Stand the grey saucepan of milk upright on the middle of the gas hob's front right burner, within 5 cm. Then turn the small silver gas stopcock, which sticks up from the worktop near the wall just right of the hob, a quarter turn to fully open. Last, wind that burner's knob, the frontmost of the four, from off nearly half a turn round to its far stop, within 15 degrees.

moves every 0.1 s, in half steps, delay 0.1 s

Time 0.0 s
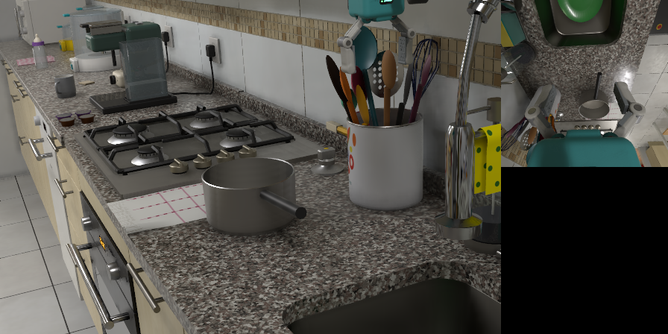C518 R536541461500600500408500461070e513492450

hold
R500502500
R500512500e500512500
R500524500e500524500
R500534500e500534500
R500544500e500540500
R500554500e500544500
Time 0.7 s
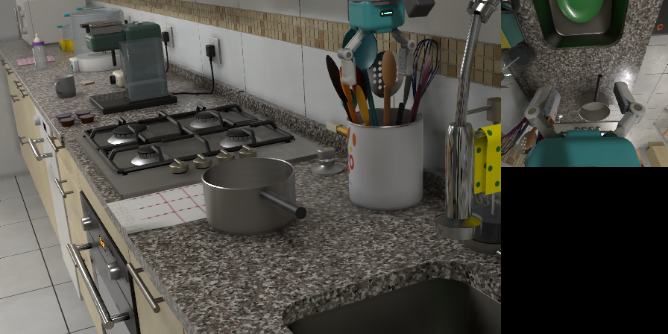C518 R536547461500600500408500461070e513500450

R500556500e500544500
R500556500e500544500
R500558500e500544500
R500556500e500544500
R500556500e500544500
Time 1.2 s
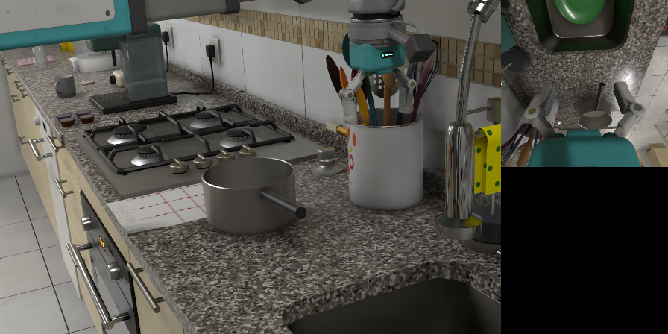C518 R536560461500600500408500461070e513512450

R500558500e500544500
R500556500e500544500
R500558500e500544500
R499558502e500544500
R499556502e500544500
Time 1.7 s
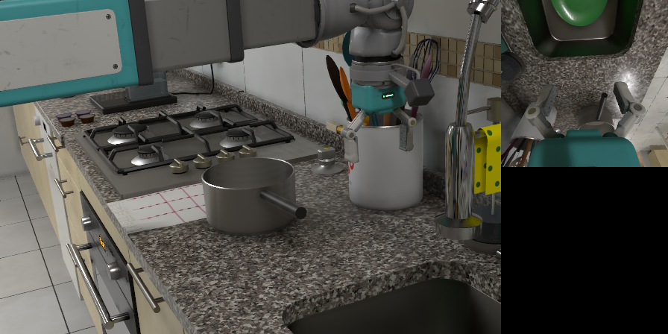C518 R536572461500600500408500461070e513525450

R500556500e500544500
R500558500e500544500
R500556500e500544500
R500550500e500544500
R500538500e500538500
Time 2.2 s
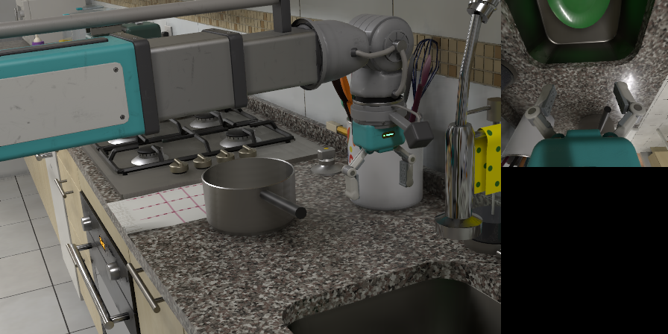C518 R536585461500600500408500461070e513537450

R500522500e500522500
hold
hold
R487498523502502501500
R474500550504504502500
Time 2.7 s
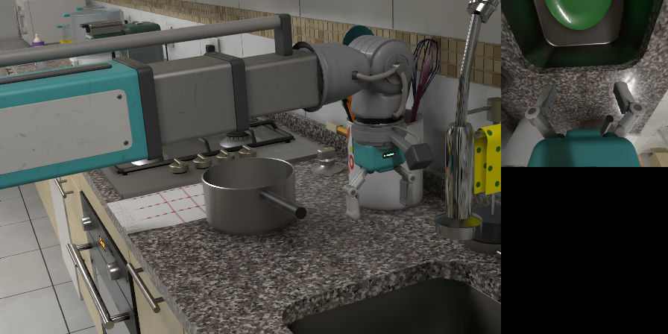C518 R536589461500600500408500461070e513540451

R459500578504504502500
R449500595505506503500
R444500606507506503500
R443500608507508503500
R443500608508508502500
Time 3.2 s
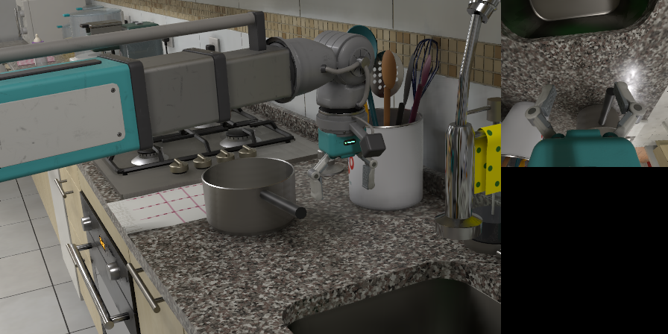C518 R523589485498600505406500466070e502540470

R444498606508506502500
R444498606507506503500
R447498603507508503500
R456500585507506503500
R467498560505504503500
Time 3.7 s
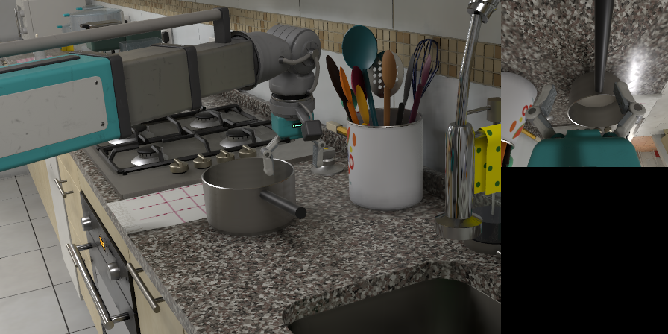C518 R508588513497599511404500472070e491540491

R486498531
hold
R500500500
hold
R497500496
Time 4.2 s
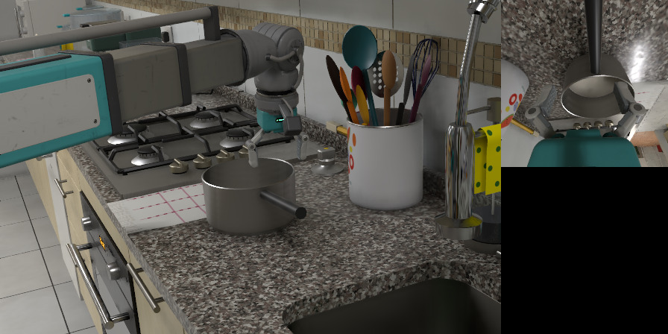C518 R505588519496599513404500473070e489540494

R487500485503494499500
R477500474503488499500
R481500480500490500500
hold
hold
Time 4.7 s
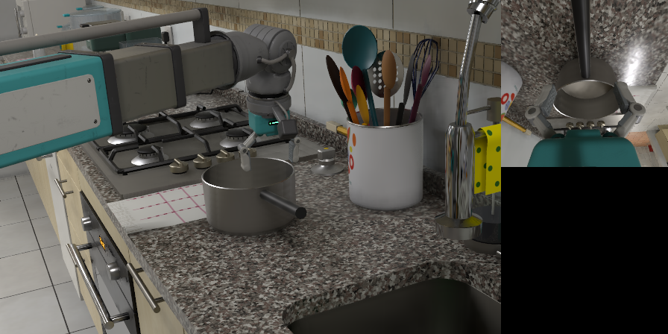C518 R501588515496599513405500467070e486540490

hold
R500502500
R500510500e500510500
R500524500e500524500
R500540500e500536500
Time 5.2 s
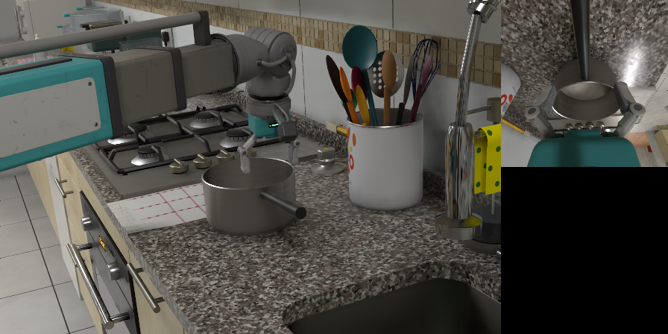C518 R501591515496599513405500467070e486542491

R500552500e499544502
R500558500e499544502
R500556500e499544502
R500556500e500544500
R500550500e500544500
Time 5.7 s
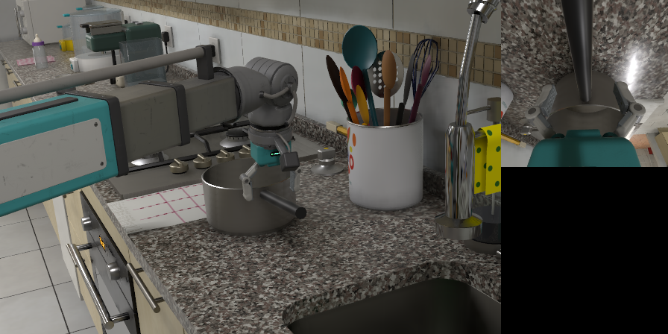C518 R501603516496599513405500467070e486555491

R500538500e501538498
hold
hold
hold
hold
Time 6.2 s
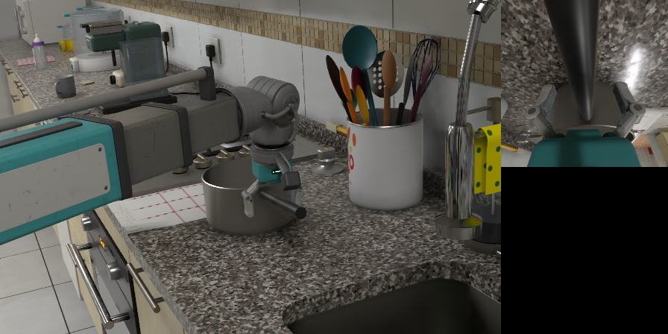C518 R501608515496599513405500467070e486560491

R492500523500500500477
R485500546500500500465
R485500546
R489500532
R495498515
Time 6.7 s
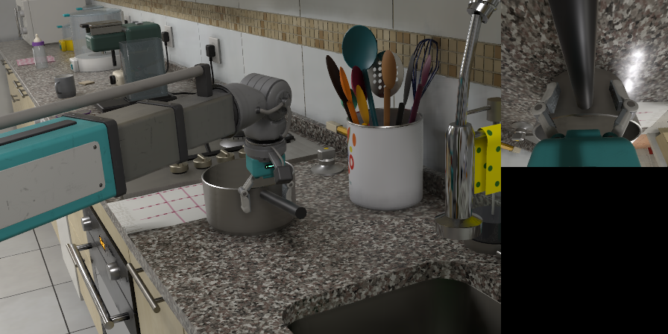C518 R498608524496599513405500467053e484560498

hold
hold
R499502502500500500462
hold
hold
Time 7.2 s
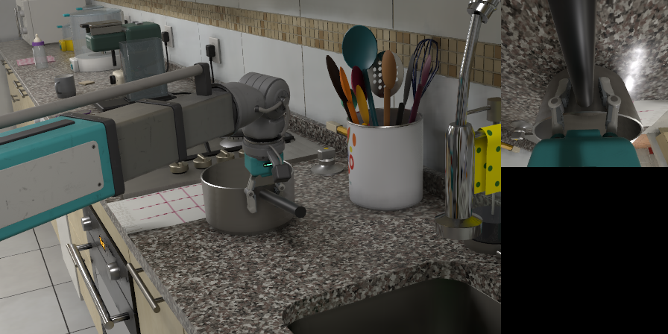C518 R498608524496599513405500468032e484560499

hold
hold
hold
hold
hold
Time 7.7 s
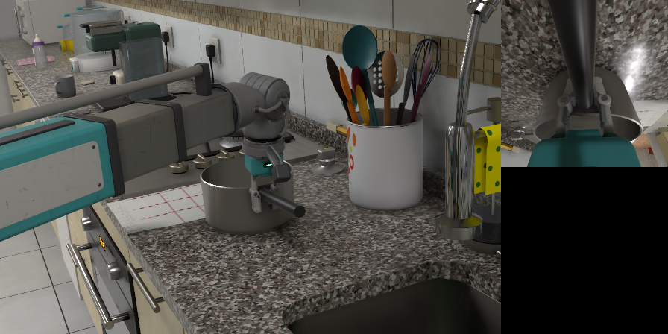C518 R498608525495599513405500467017e484560499

R499494502
R499482502e500482500
R500466500e501468498
R501450498e503460495
R499438497e502456490
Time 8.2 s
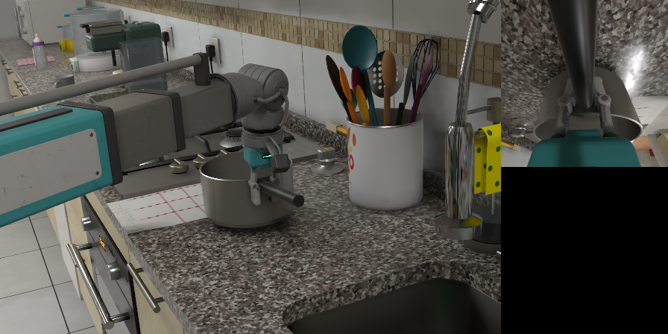C518 R498602525496599512405500467017e484554499

R498436499504500502500e502456492
R498436499504500502500e503456495
R500442500e502456496
R501454498e500458500
Re500478500
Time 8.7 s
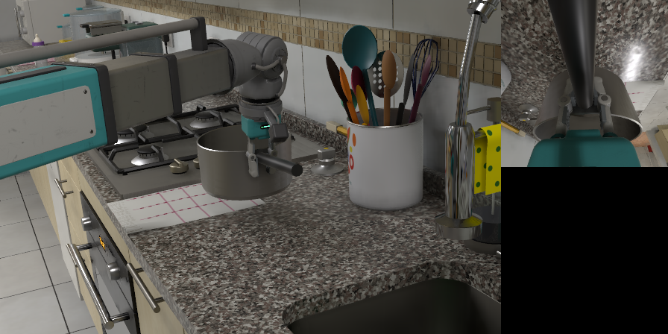C518 R498589525496599513405500467017e484541499

R500492500
hold
hold
hold
R489496510504504502500
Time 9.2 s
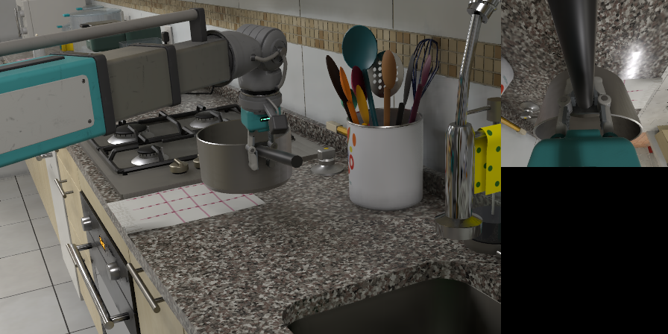C518 R498589525495599513405500467017e484540499

R478496523504508502500
R466498539504512500500
R456500550504516502500
R443500564504520502500
R436498574504524502500
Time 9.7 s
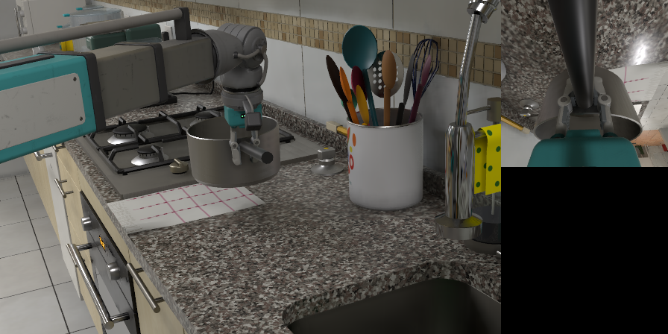C518 R488589536497599513402500481017e475540509

R431496580504526502500
R431496580504526502500
R433498581504524502500
R433498581505524503500
R435498582506524501500
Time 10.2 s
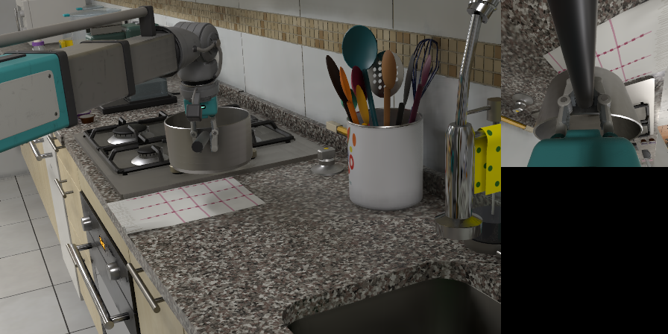C518 R469589559500599513400499506017e458540529

R436498580504524500500
R435498582504524500500
R434498584504524502500
R437498583504524502500
R438498584503522499500
